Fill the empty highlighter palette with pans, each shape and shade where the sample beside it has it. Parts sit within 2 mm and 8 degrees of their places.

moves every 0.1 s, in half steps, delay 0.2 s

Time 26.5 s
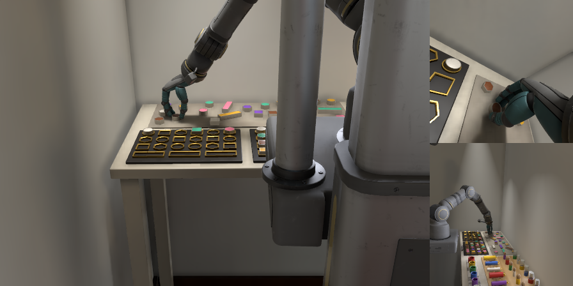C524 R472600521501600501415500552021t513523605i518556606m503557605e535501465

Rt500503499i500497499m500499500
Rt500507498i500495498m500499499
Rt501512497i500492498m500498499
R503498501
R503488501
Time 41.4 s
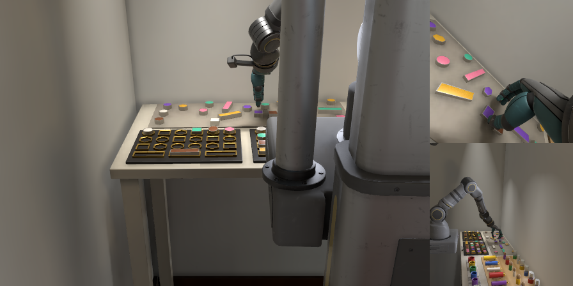C524 R525593525500600500508500600032t512517604i518562606m504562606e567488465

R502536499t500504500i500495500m500496500
R502532499t500506500i500493500m500494500
R502522499i500493500
R502514499t500505500i500493499m500494499
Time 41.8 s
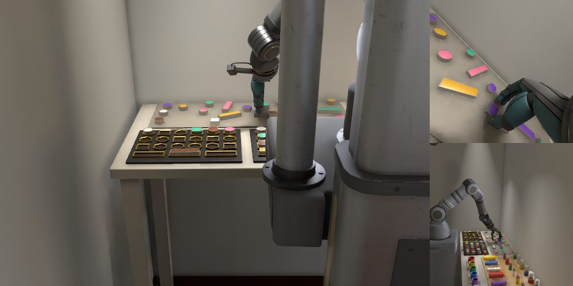C524 R525598525500600500509500600029t512518604i518560606m504560606e566490467

Rt500504500i500493499m500494499
Rt501500500i500497500m500499500
Rt501505499i500496499m500499500
Rt501509497i500494498m500498499
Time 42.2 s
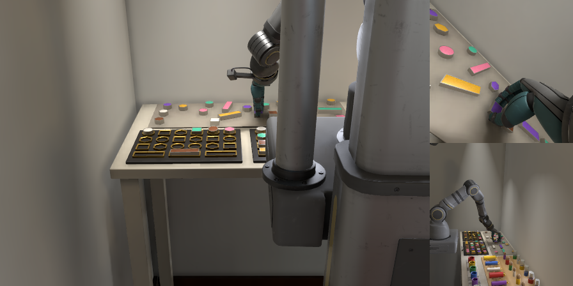C524 R525600525500600500509500600020t513521605i518554606m504555606e566492469

Rt501512496i500492497
R500498500t501511497m500497498
R500488500i499491498m500496499
R497474499t501511498
R487458494
R473450486
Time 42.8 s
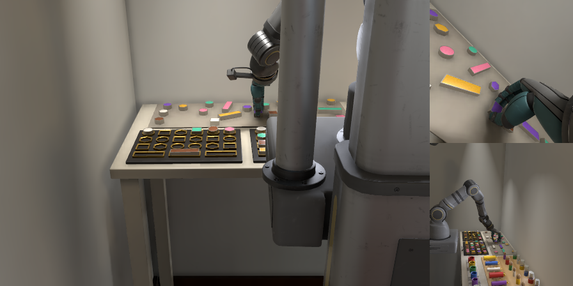C524 R525599525500600500509500600018t513523604i518553606m504555605e566492468

R443456471500498500500
R415470460e470494492
R393482450500498500500e458508504
R380492443
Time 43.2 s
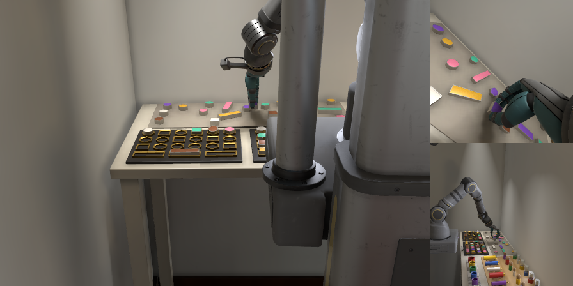C524 R520593522500600500508500600018t513522605i518553606m504554605e564488465

R376496441500498500500
R375498439
R375500439500498500500
R373500439
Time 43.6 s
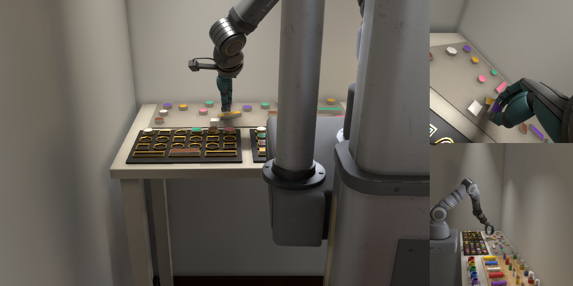C524 R501591514500600500507500600018t513522605i518553606m504554605e557490466

R374500440498498501500
R378500440501496502500
R394502447
R412506455
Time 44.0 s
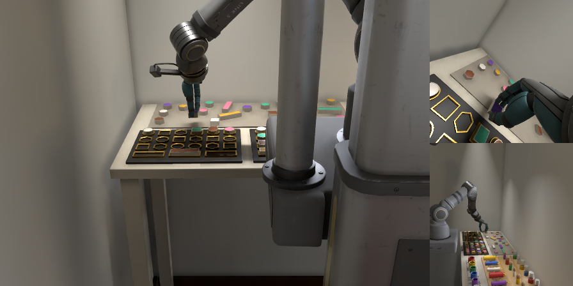C524 R481591504500600500507500600018t513523605i518553606m504554605e545496466

R440510470
R466514483
R484514493
R495514499
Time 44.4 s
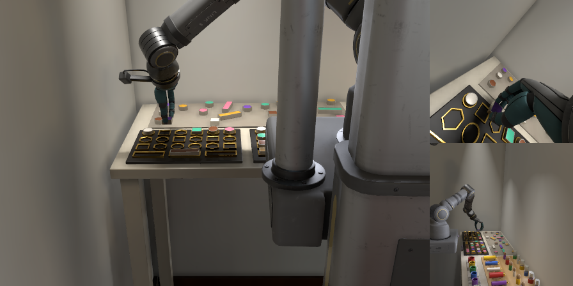C524 R468593497500600500505500600018t513523605i518553606m504554605e535501465

R500510500
hold
R503504501
hold
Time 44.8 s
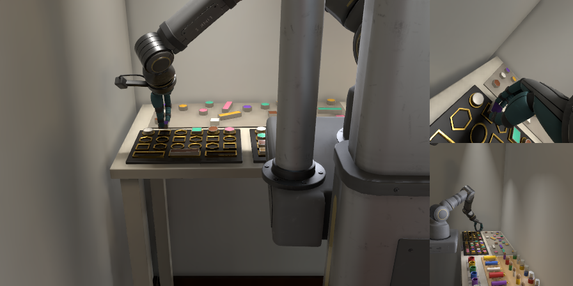C524 R466595497500600501505499600018t513523605i518553606m504554605e533504465

hold
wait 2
R501504502
R502508503t500512497
R502514503
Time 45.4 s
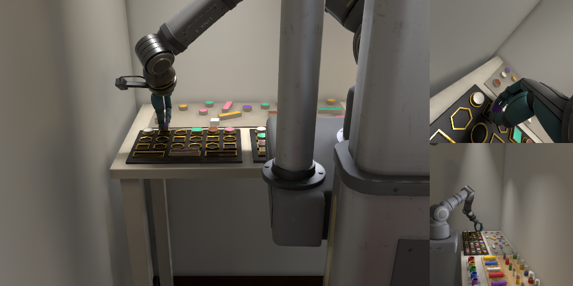C524 R467595497500600501505499600018t513523605i518553606m504554605e533504465

R502514503t500509498i500494498m500498499
R501512502t501503500i500498500m500499500
R502510499t501499500i500501500m500501500
R502506499t501499500i500501500m500501500
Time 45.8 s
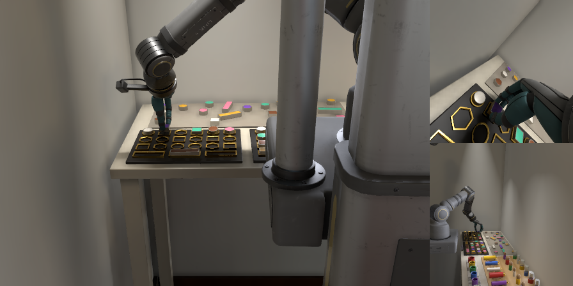C524 R467597497500600501505499600018t512523605i518553606m504555606e532505466

Rt500498500i500502500m500502500
Rt500498500i500502500m500503500
Rt500496500i500504500m500504500
Rt500498500i500505500
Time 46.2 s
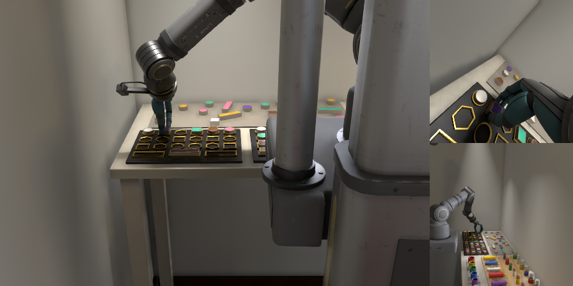C524 R467599497500600501505499600022t513520605i518555606m504556606e532506466

Rt500499500i500504500
R501496502t500501499i500502499
R501488502i500500499
R504476500t500501500
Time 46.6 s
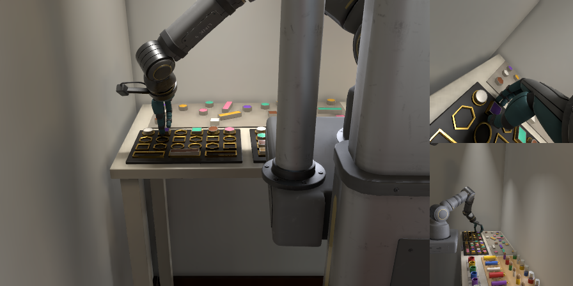C524 R467599497500600501505499600029t512518605i518560606m504560606e532506466

R515464498497498499500
R531456498
R559462497
R587474497500498500500
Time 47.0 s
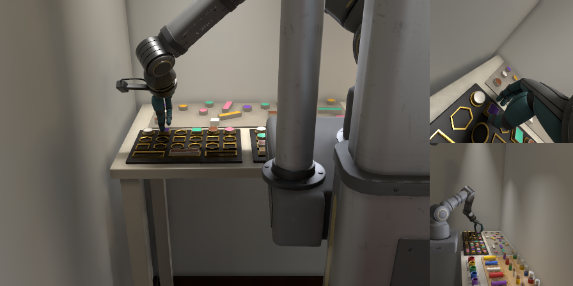C524 R467596497500600500505500600028t513519604i518560605m504560606e533504465

R608486494500496500500
R614496492
R601502493e558456488
R579506495499498498500e544472492
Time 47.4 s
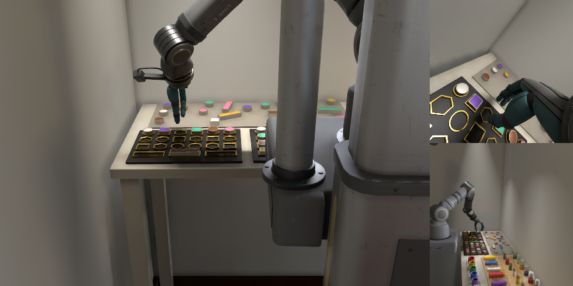C524 R478591496499600500504500600028t513519605i518560605m504560606e542495464

R550506498
R528504500
R513502499
hold
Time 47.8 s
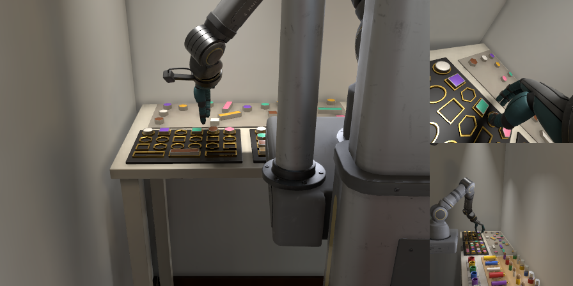C524 R492592496500600500502500600028t513519605i518560605m504560606e549489463

hold
hold
R519512500
R535524500
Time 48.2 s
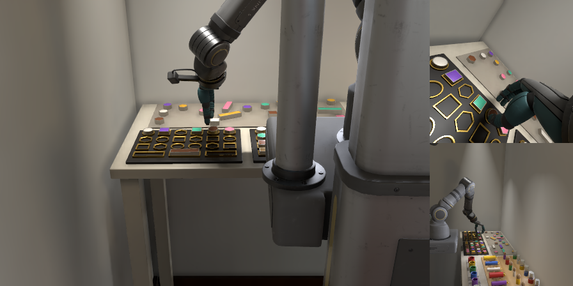C524 R493592495500600500502500600028t513519605i518560605m504560606e550489463

R535528500
R523526500
R510516497
R501508495
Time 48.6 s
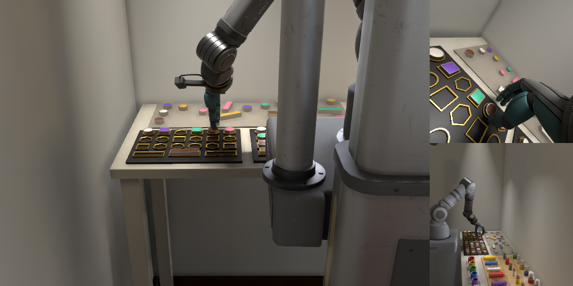C524 R497595495500600500502500600028t513519605i518560605m504560606e551489463

R500502493
R498500492
R499500494
R499500494
